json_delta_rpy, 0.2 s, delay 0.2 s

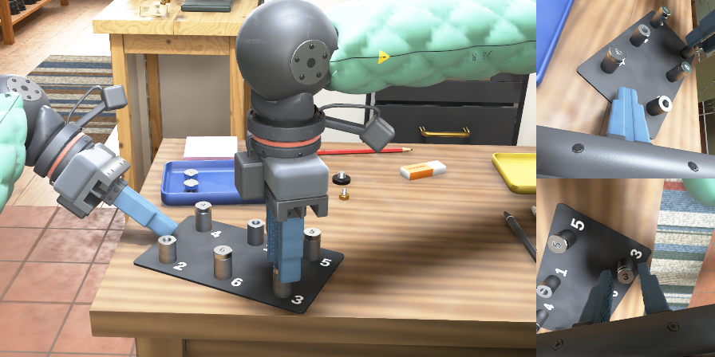R 638 -153 863, -1 0 -100, -88 48 1, 29. L 803 -128 838, -66 -48 -58, -71 64 28, 0. Camera 234 258 1227, 65 -62 -43, -69 -73 1

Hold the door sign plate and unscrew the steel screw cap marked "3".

{"right": {"position": {"x": -0.1, "y": 1.1, "z": 0.0}, "rotation": {"roll": -0.5, "pitch": -0.2, "yaw": -23.9}}, "left": {"position": {"x": 0.0, "y": 0.1, "z": 0.0}}}
